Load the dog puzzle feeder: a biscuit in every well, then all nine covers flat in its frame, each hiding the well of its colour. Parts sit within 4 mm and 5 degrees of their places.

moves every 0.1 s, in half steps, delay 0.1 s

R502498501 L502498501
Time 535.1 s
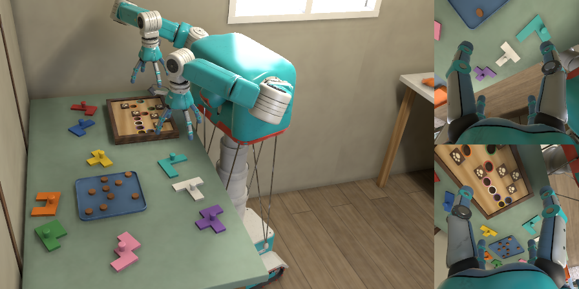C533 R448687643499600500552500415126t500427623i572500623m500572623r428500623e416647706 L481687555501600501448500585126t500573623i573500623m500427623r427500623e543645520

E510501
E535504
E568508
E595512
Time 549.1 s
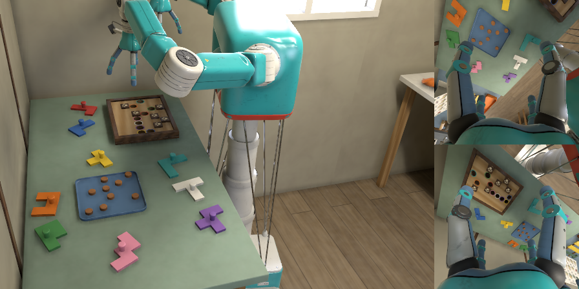C533 R457644652499600501510501400126t500427623i572500623m500572623r428500623e452615719 L447644559501600500491500600126t500573623i573500623m500427623r427500623e483616501

R502502500 L502502500 B500500500
R502512500e498522498 L502512500e496524502
R506526502e496540498 L508526504e492546504
R498542496500498500500e494552494 L504542496500498500500e498556498
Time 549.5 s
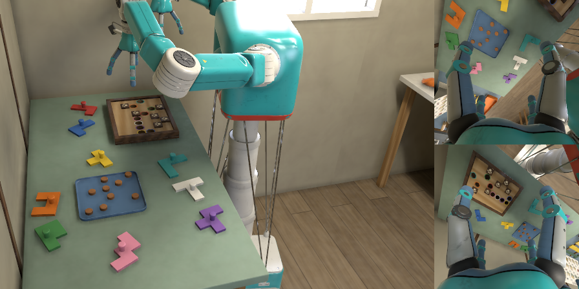C533 R459646653499600500508501400126t500427623i572500623m500572623r428500623e455617720 L448645560501600500492500600126t500573623i573500623m500427623r427500623e482618502

R492552492e494556494 L500554492e500558494
R502548496e496554496 L504548496e498556498
R510540504e498550500 L506540504e494552504
R508542506500502500500e498550502 L502540506e492552506
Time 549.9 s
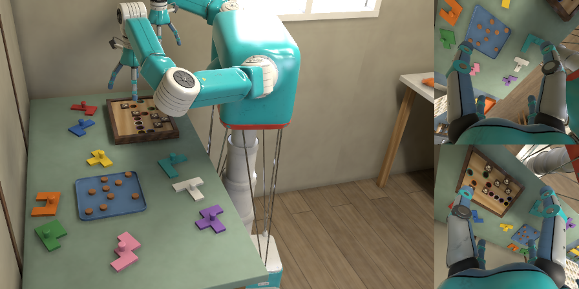C533 R457657651499600501511501401126t500427623i572500623m500572623r428500623e451628718 L448656558501600501490500599126t500573623i573500623m500427623r427500623e482630500

R500542504e498548502 L496542504500502500500e492550504
R498534500e498540500 L496534502e494542504
R504530500e498538498 L502530500e496542502
R506526502e498538498 L506526500e496542504
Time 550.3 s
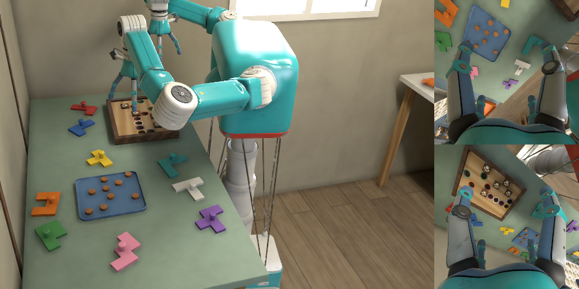C533 R456666652500600501510501400126t500427623i572500623m500572623r428500623e451638718 L447665559501600500491500600126t500573623i573500623m500427623r427500623e480640501

R504514500e498526498 L504516500e496530504
hold
hold
hold
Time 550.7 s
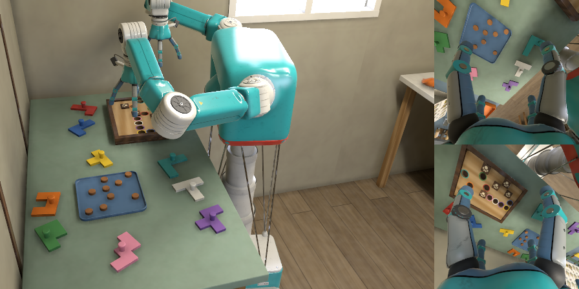C533 R457669652500600501510501400126t500427623i572500623m500572623r428500623e450644717 L447669558501600500491500600126t500573623i573500623m500427623r427500623e480646502

hold
R498502502t500501500i499500500m500499500r501500500 L500502500t500499500i499500500m500501500r501500500
R486506509500502500500t500509500i491500500m500491500r509500500e507498516 L490514496t500491500i491500500m500509500r509500500e502498496
R471514519498506500500t500512500i488500500m500488500r512500500e515490533 L480534491498502502500t500488500i488500500m500512500r512500500e510496490
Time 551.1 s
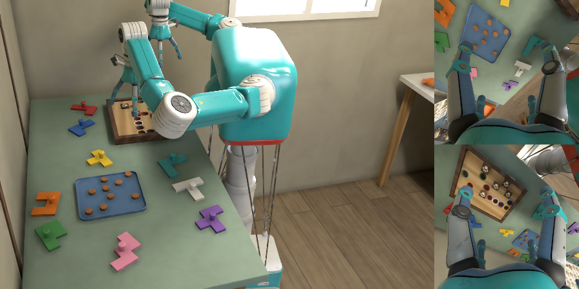C533 R457670652500600501510501400126t500428623i572500623m500572623r428500623e450644718 L447669558501600500491500600126t500572623i572500623m500428623r428500623e480646502

R451526530498514500500t500511499i489500499m500489499r511500499e524482549 L465560483498508502500t500489500i489500500m500511500r511500500e514492489
R430538541500524500500t500508499i490500499m500490499r510500499e530480553 L449584476500512500500t500492500i489500500m500511500r511500500e513502487
R412544550500530500500t500506500i489500500m500489500r511500500e524498547 L437600471500512500500t500494500i489500500m500511500r511500500e500528494
R406546554500532500500t500505500i488500500m500488500r512500500 L435608469500514502500t500495500i489500500m500511500r511500500
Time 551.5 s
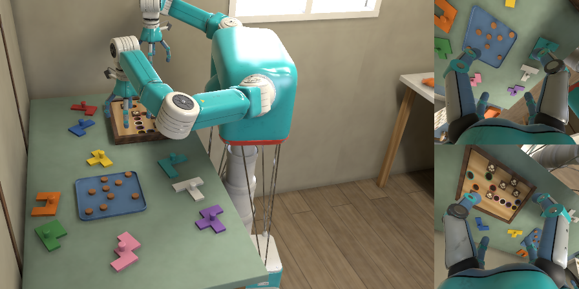C533 R446675658500600500499500400103t500441623i558500623m500558623r442500623e455640727 L440682555501600500496500600104t500559624i559500624m500441624r441500624e482646500

R404550556500532500500t500505500i488500500m500488500r512500500 L433610469500516502500t500495500i489500500m500511500r511500500
R406550556500532502500t500506500i488500500m500488500r512500500 L435608469500514500500t500494500i489500500m500511500r511500500
R406550556502532502500t500508500i488500500m500488500r512500500 L435606469500514500500t500492500i489500500m500511500r511500500
R405550558502532500500t500509500i488500500m500488500r512500500 L435606471500514502500t500491500i488500500m500512500r512500500
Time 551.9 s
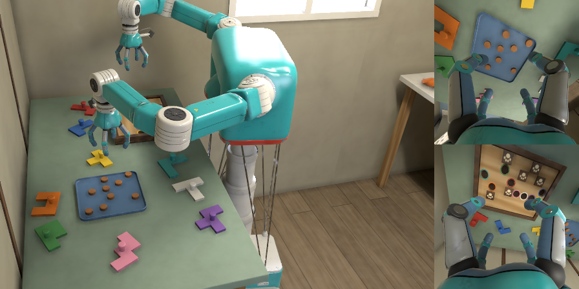C533 R425686670500600499476500403083t500448623i544500623m500544623r456500623e457646733 L425706549501600500506500600084t500552624i545500624m500455624r455500624e479657501

R406550556500532500500t500509500i488500500m500488500r512500500 L439604473500514502500t500491500i488500500m500512500r512500500
R406548554500532502500t500511500i495500500m500495500r505500500 L449596476498512502500t500491500i494500500m500506500r506500500
R412546550502532502500t500512500i495500500m500495500r505500500 L467574485t500488500i494500500m500506500r506500500
R422540547502528502500t500512500 L484550493500502502500t500488500
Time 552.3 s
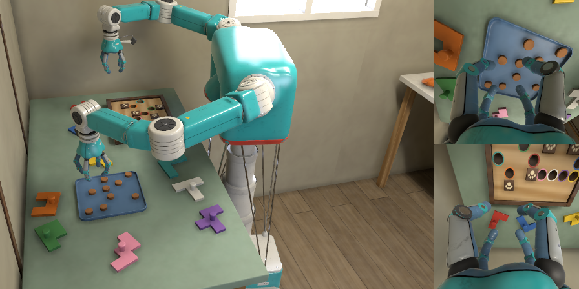C533 R404697682501600499453500412058t500460623i531500623m500531623r469500623e455652732 L412729543501600500516500599060t500541624i533500624m500467624r467500624e474668508

R442530536500518502500t500505499i488500497m500488497r512500497 L498526498t500494498i488500497m500513497r512500497
R463518522500508502500t500502500i499500500m500499500r501500500 Lt500497500i498500500m500502500r502500500
R484506509t500506499i492500498m500492498r508500498 Lt500498500i501500500m500499500r499500500
R496500502t500502500i504500501m500504501r496500501
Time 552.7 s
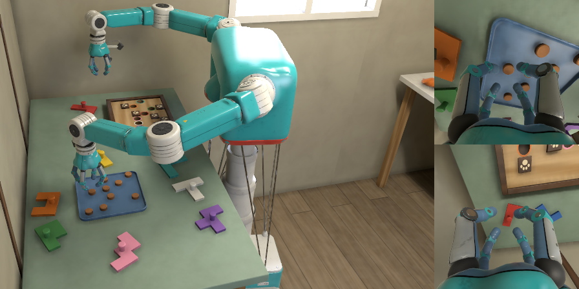C533 R391704690501600500441500419042t500469623i525500622m500525622r475500622e453656727 L410736542500600500517500599042t500531623i525500622m500475622r475500622e474672509

hold
hold
R502496500
hold
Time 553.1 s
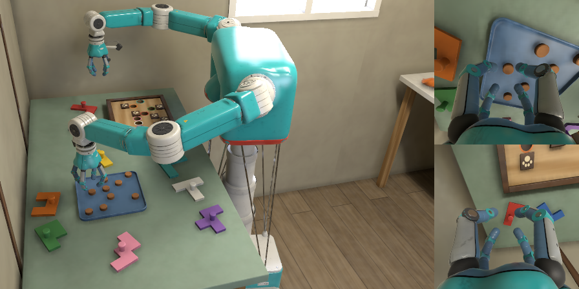C533 R390705690500600500441500419042t500472623i527500623m500527623r473500623e452657726 L410736542500600500517500599044t500529623i529500623m500471623r471500623e474672509

L502494500
hold
hold
hold
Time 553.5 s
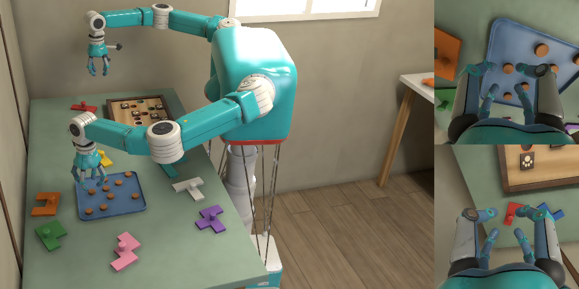C533 R390705690500600500441500419043t500472623i528500623m500528623r472500623e452656726 L410736542500600500517500599044t500529623i529500623m500471623r471500623e474672509

L504510502t500498499i497500499m500503499r503500499
L508524502t500493498i490500497m500510497r510500497
L508534502t500497499i496500499m500504499r504500499
L504536502t500493498i490500497m500510497r510500497
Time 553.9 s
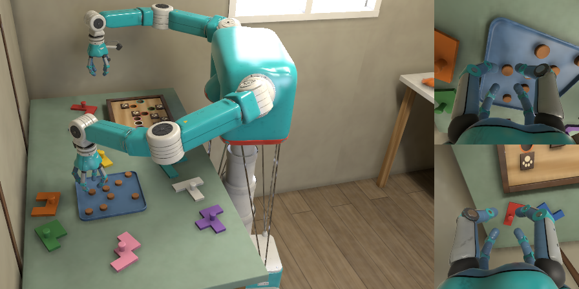C533 R390705691500600500441500419043t500472623i528500623m500528623r472500623e452656726 L410738542500600500517500599038t500526622i526500622m500474622r474500622e474673509

L502528500t500502502i504500502m500496502r496500502
L502518500t500503502m500495502
L502508500
hold
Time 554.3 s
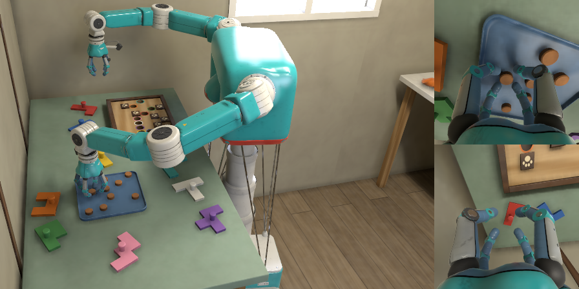C533 R390705691500600500441500419043t500472623i528500623m500528623r472500623e452656726 L411745543500600500517500599035t500525623i524500623m500476623r476500623e474676510

Lt500503500
hold
Lr497500500
L502498500t500502501
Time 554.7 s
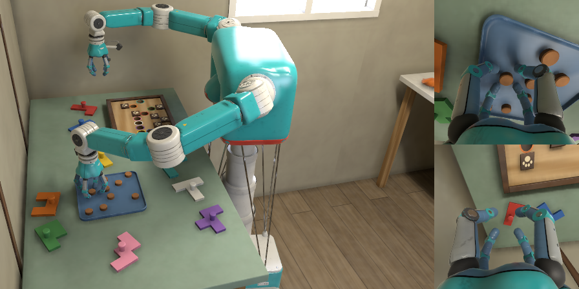C533 R390705691500600500441500419043t500472623i528500623m500528623r472500623e452656726 L411745543500600500517500599039t500526623i526500623m500474623r475500623e474677511

L502494500i502500500r497500501
L502492500r499500501
Li501500500
Lt500499500r501500500
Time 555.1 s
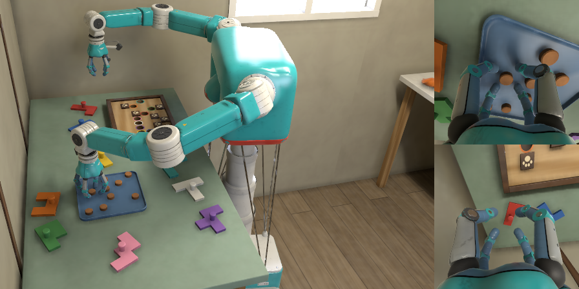C533 R390705691500600500441500419043t500472623i528500623m500528623r472500623e452656726 L411745543500600500517500599041t500528624i527500623m500474623r472500623e474676510

Li499500500
Lt500495500i496500500m500504500r505500500
Lt500487500i488500500m500512500r513500500
Li488500500
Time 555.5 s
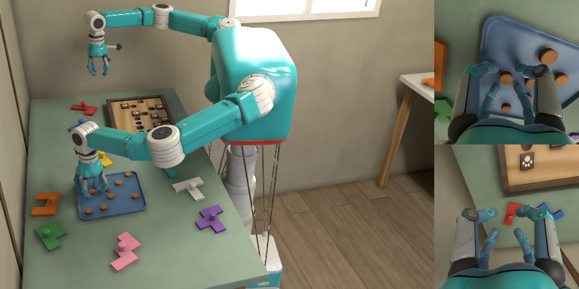C533 R390705690500600500441500419043t500472623i528500623m500528623r472500623e452656726 L411744543500600500517500599039t500526624i526500623m500474623r473500624e474676510

Lt500495498i494500498m500506498r507500497
Lt500498499i497500499m500502499r504500499
Lt500494498i495500498m500506497r507500497
Lt500489496i488500495m500514494r514500494
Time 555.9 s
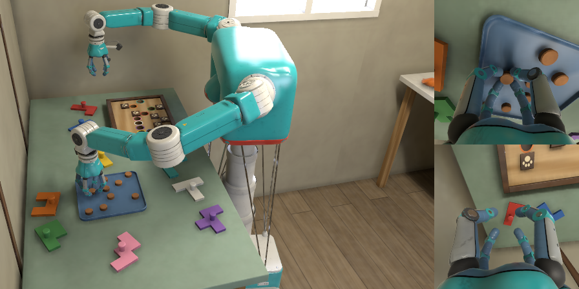C533 R390705691500600500441500419043t500472623i528500623m500528623r472500623e452656726 L411744543500600500517500599022t500517623i518500623m500482623r482500623e474676510

Lt500485493i481500491m500520490r520500490
L502494500i481500490m500521489r521500489
L502478500t500486492
L502456502m500520490
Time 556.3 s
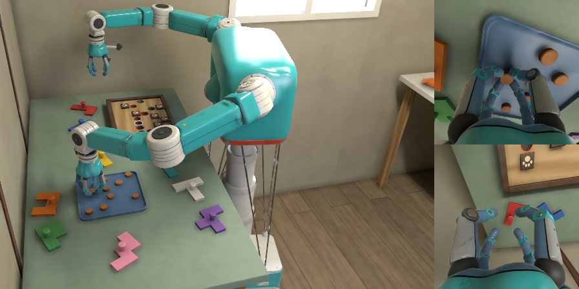C533 R390705691500600500441500419043t500472623i528500623m500528623r472500623e452656726 L411744543500600500517500599018t500515623i516500622m500483622r484500623e474676510

L504440508t500488494i484500492m500517492r517500491
L509434522
L518448557500502500500t500490495i487500494m500515493r514500493
L524466591
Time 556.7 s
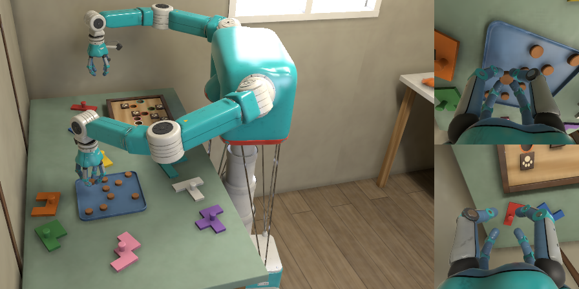C533 R390705691500600500441500419043t500472623i528500623m500528623r472500623e452656726 L411733545500600500517500599018t500515623i516500623m500483623r484500623e474671509

L531484615500502500500
L535492626500502500500
L537496628500502500500
L537496628502504500500
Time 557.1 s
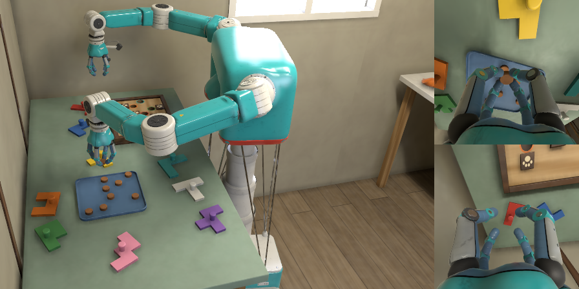C533 R390705691500600500441500419043t500472623i528500623m500528623r472500623e452656726 L417729567500600500518500598018t500515623i516500623m500483623r484500623e469670517

L537496628
L535496626500502500500
L535496626500502500500
L535496628500502500500
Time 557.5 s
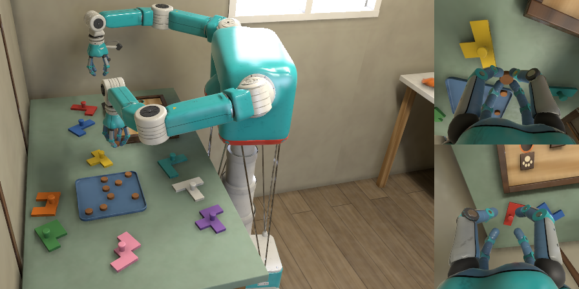C533 R390705691500600500441500419043t500472623i528500623m500528623r472500623e452656726 L425729595500600500521500598018t500515623i516500623m500483623r484500623e462671533

L537496628500504500500
L537496626
L535498620502502502500
L530502607502502502500
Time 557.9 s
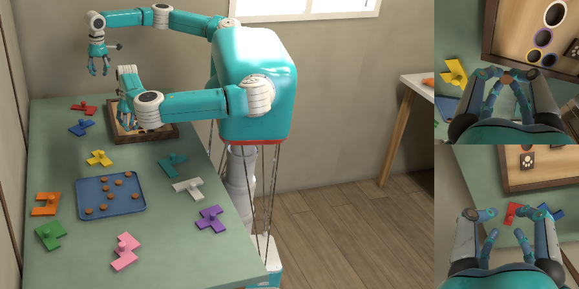C533 R390705691500600500441500419043t500472623i528500623m500528623r472500623e452656726 L432729622501600499523500597018t500515623i516500623m500483623r484500623e459672556

L521510577
L514518545
L507514518
hold
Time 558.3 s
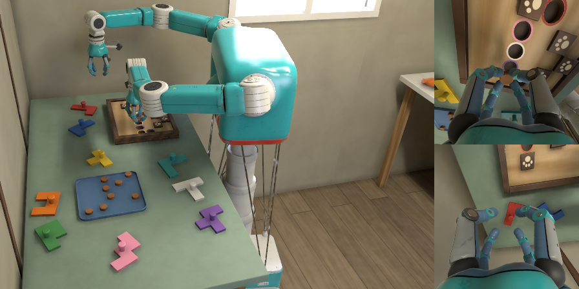C533 R390705691500600500441500419043t500472623i528500623m500528623r472500623e452656726 L437731639500600500523500597018t500515623i516500623m500483623r484500623e461672572

hold
hold
hold
hold
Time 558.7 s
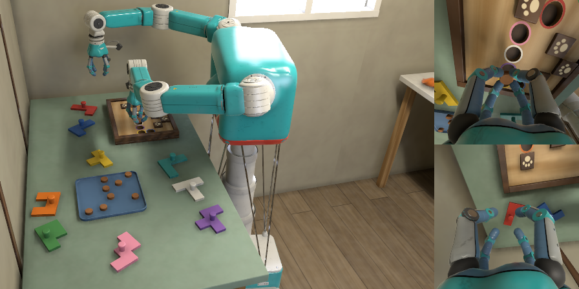C533 R390705691500600500441500419043t500472623i528500623m500528623r472500623e452656726 L437732640500600500523500597018t500515623i516500623m500483623r484500623e461673572

hold
L502498498
hold
hold
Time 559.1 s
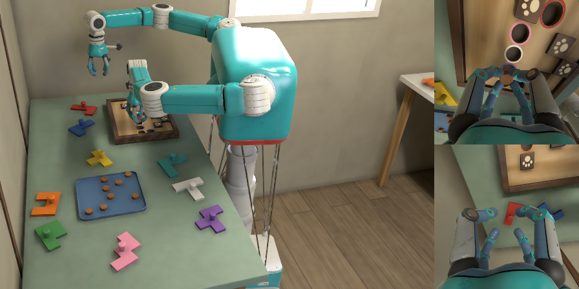C533 R390705691500600500441500419043t500472623i528500623m500528623r472500623e452656726 L437732640500600500523500597018t500515623i516500623m500483623r484500623e461673572

hold
L506500500
L510506500
L510514500
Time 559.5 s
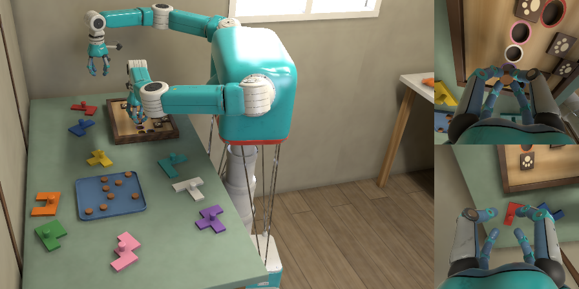C533 R390705691500600500441500419043t500472623i528500623m500528623r472500623e452656726 L437732640500600500523500597018t500515623i516500623m500483623r484500623e461673572

L508518502
L504520502
L502520500
L502516498
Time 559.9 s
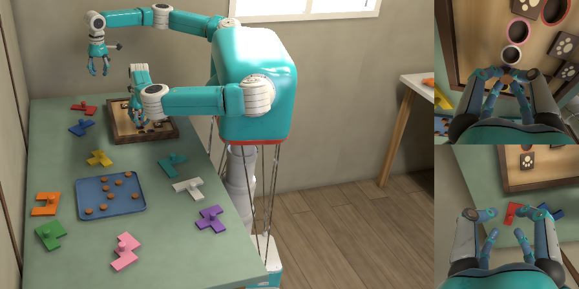C533 R390705691500600500441500419043t500472623i528500623m500528623r472500623e452656726 L438737640500600500523500597018t500515623i516500623m500483623r484500623e462675572

L502510500
hold
hold
R502498500500514500500 Lt500492496i489499495m500512495r511499495
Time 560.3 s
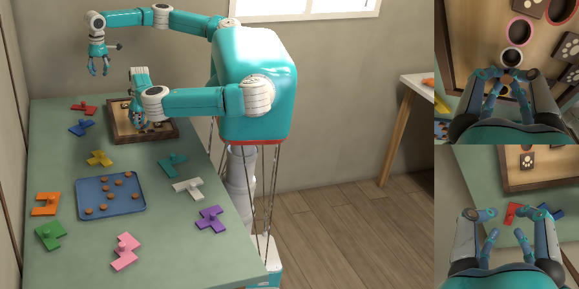C533 R390705691500600500441500419043t500472623i528500623m500528623r472500623e452656726 L439739640500600500523500597018t500515623i516500623m500483623r484500623e462677572

R502498500500526500500e500494500 Lt500497499i496500499m500504499r504500499e500502500
R502498500500528500500 Lt500501500i501500500m500499500r499500500
R502498502500526500500 Lt500502500i502500500m500498500r498500500
R502498502500518500500 L502492498t500503500i503500500m500497500r497500500
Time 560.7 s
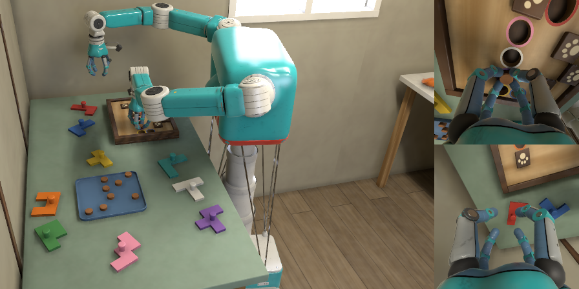C533 R390705690500600500430500429043t500472623i528500623m500528623r472500623e452656726 L438739640500600500523500597020t500516623i517500623m500482624r483500623e462677572

L502484496t500504500i504500500m500496500r496500500
L499468486t500511500i510500500m500490500r489500500
L497460470m500492500r491500500
L495466438r493500500
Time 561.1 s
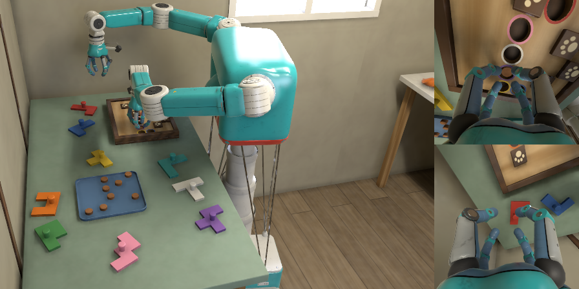C533 R390705691500600500424500435043t500472623i528500623m500528623r472500623e452656726 L438736639500600500523500597031t500522623i522500623m500477623r478500623e461675570

L490476406
L487488385e496502392
L487494377e504506390
R502498500 L487498375
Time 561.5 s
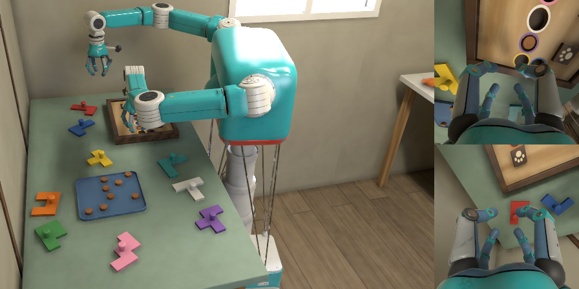C533 R390705691500600500424500435043t500472623i528500623m500528623r472500623e452656726 L436731620500600501523500597043t500529623i528500623m500472624r472500623e459673552

L485498375
L485498377
L487496377498502498500
L487496375
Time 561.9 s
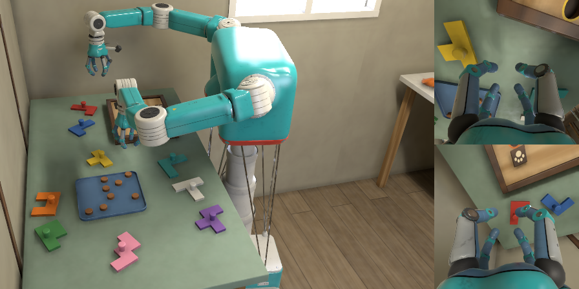C533 R390705691500600500424500435043t500472623i528500623m500528623r472500623e452656726 L432731594499600501523500597043t500529623i528500623m500472624r471500623e464673528

L485498375
L485498375
L487496377
L487496377
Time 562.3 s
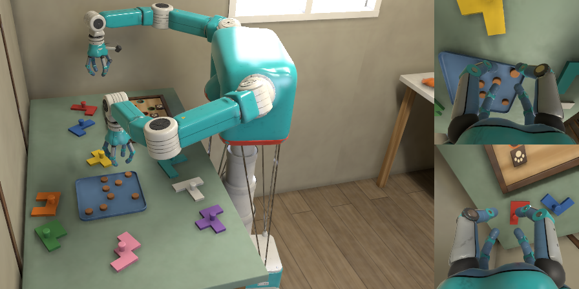C533 R390705691500600500424500435043t500472623i528500623m500528623r472500623e452656726 L429731567500600500524500597043t500529623i528500623m500472624r471500623e473670510

L485498375
L485500375
L487504381
L490516404
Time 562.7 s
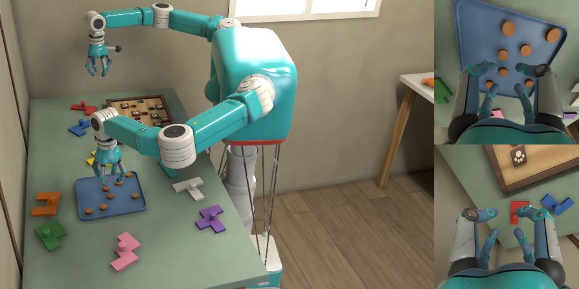C533 R390705691500600500424500435043t500472623i528500623m500528623r472500623e452656726 L426731540500600500524500597043t500529623i528500623m500472624r471500623e483667497

L495532432
L497540464
L498538488
L502522500
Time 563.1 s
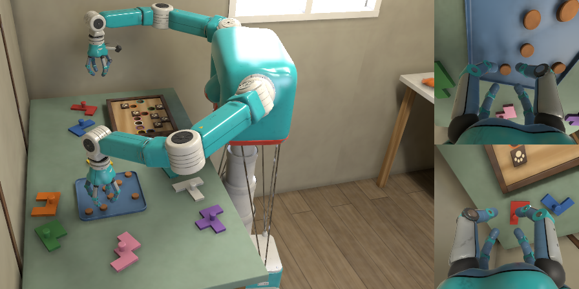C533 R390705691500600500424500435043t500472623i528500623m500528623r472500623e452656726 L424738524500600500524500597043t500529623i528500623m500472624r471500623e488669494

L502506502
L502498502
hold
hold
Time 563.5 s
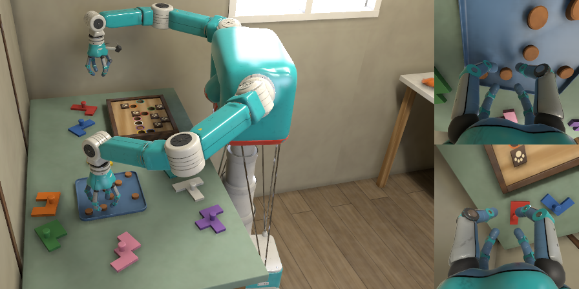C533 R390705691500600500424500435043t500472623i528500623m500528623r472500623e452656726 L424741524500600500524500597043t500529623i528500623m500472624r471500623e488671494

hold
R504496500
R504494500
hold
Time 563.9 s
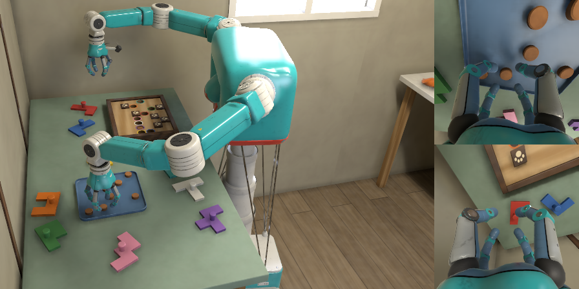C533 R390705691500600500424500435043t500472623i528500623m500528623r472500623e453656726 L424741524500600500524500597043t500529623i528500623m500472624r471500623e487671494

hold
hold
L502508498t500491500i491500500m500509500r509500500
L502516498t500487500i488500500m500513500r512500500
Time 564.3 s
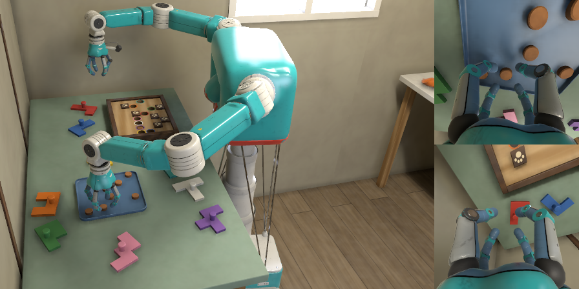C533 R390705691500600500424500435043t500472623i528500623m500528623r472500623e453656726 L424741524500600500524500597043t500529623i528500623m500472624r471500623e487671494

L502516500t500488500i487500500m500513500r513500500
L500508500t500496499i494500498m500506498r506500498
Lt500492496i489500495m500512494r512500495
Lt500488493i484500491m500518490r517500491
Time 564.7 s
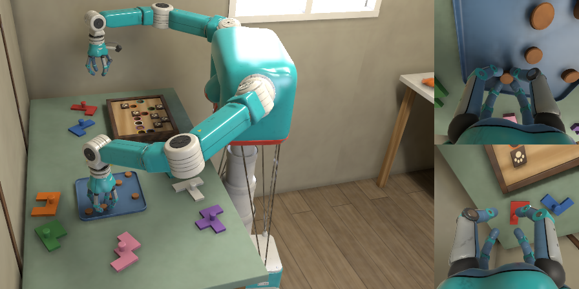C533 R390705691500600500424500435043t500472623i528500623m500528623r472500623e453656726 L424744524500600500524500597021t500517624i517500624m500482624r482500624e487672495

L502498500t500486493i482500490m500520489r518500490
Lm500519490
hold
L502492500t500488494r517500491
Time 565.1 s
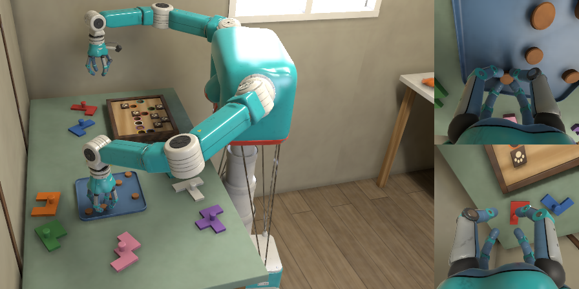C533 R390705691500600500424500435043t500472623i528500623m500528623r472500623e453656726 L424745524500600500524500597018t500515622i516500622m500484623r484500622e487673495

L502476500
L502456502
L503442516
L507440536500502500500
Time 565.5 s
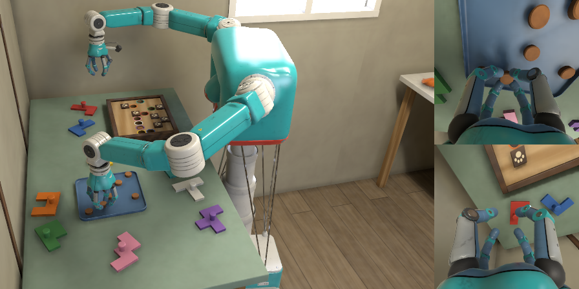C533 R390705691500600500424500435043t500472623i528500623m500528623r472500623e453656726 L424740524500600500524500597018t500516622i516500622m500484623r484500622e488670494

L513456573500504500500
L520476607500506500500
L523490625500510500500
L523496631500510500500
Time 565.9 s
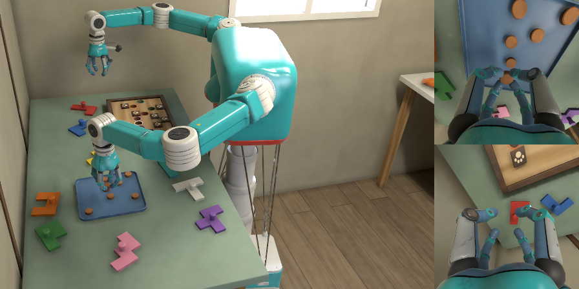C533 R390705691500600500424500435043t500472623i528500623m500528623r472500623e453656726 L426731539500600500527500596018t500515622i516500622m500484623r484500622e484667497

L523498633500510500500
L523498633500510500500
L523496633502510500500
L523496633502510500500
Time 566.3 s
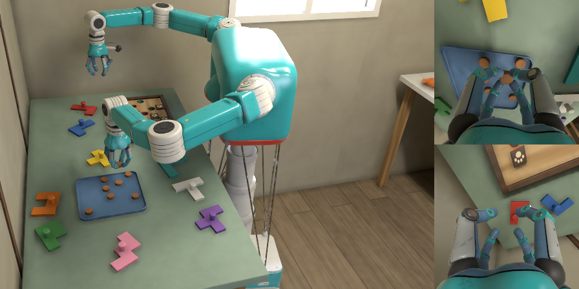C533 R390705691500600500424500435043t500472623i528500623m500528623r472500623e453656726 L430731567500600499534501594018t500515622i516500622m500484623r484500622e473670509

L523498631500508500500
L523498631500508500500
L523498633500510500500
L523496633500510500500
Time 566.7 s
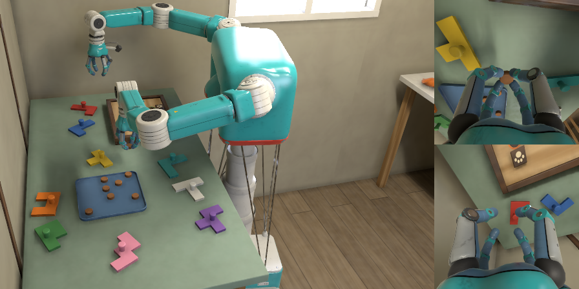C533 R390705691500600500424500435043t500472623i528500623m500528623r472500623e453656726 L435731595500600500540500591018t500516622i516500622m500484623r484500622e463673529

L525498629502510502500
L523502619502508502500
L516514591500506500500
L512524559
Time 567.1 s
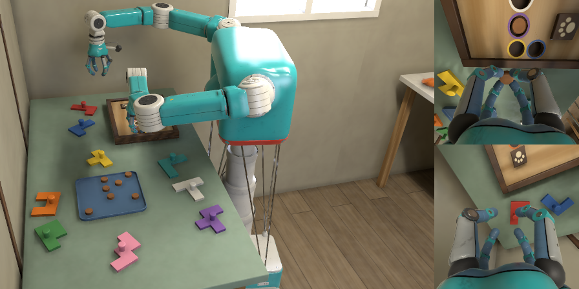C533 R390705691500600500424500435043t500472623i528500623m500528623r472500623e453656726 L440732623500600500547500588018t500516622i516500622m500484623r484500622e459674554

L507528528
L502526508502500502500
L502518500
L502510500
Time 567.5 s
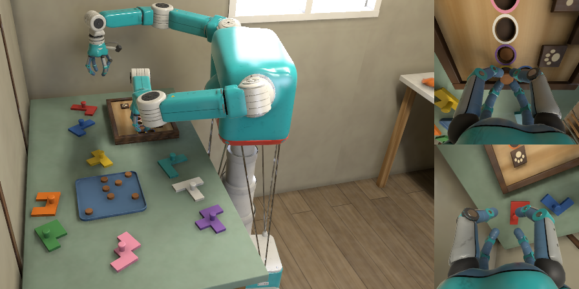C533 R390705691500600500424500435043t500472623i528500623m500528623r472500623e453656726 L441738631500600500548500588018t500516622i516500622m500484623r484500622e460677562

L502504500
hold
hold
R502496500500506500500 Lt500493497i491500496m500510496r509500496
